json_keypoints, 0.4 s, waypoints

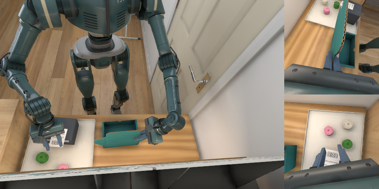R 484 -320 117, 40 -3 -92, 3 -100 5, 38. L 565 25 128, -14 -62 -77, -98 22 -1, 2. Base. Camera 763 -159 875, -46 32 -83, 36 92 16
{"right": {"points": [436.9, -316.2, 227.4, 483.4, -291.3, 115.7, 485.3, -349.3, 118.7]}, "left": {"points": [581.6, 99.6, 220.9, 554.2, 27.3, 128.4, 576.0, 22.4, 128.6]}, "base": [0.0, 0.0, 0.000]}

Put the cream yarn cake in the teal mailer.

{"right": {"points": [501.3, -384.6, 229.1, 543.4, -362.1, 115.2, 536.0, -419.8, 115.9]}, "left": {"points": [581.7, 99.5, 220.8, 555.5, 27.0, 128.3, 575.0, 22.6, 128.4]}, "base": [0.1, -0.1, 0.000]}
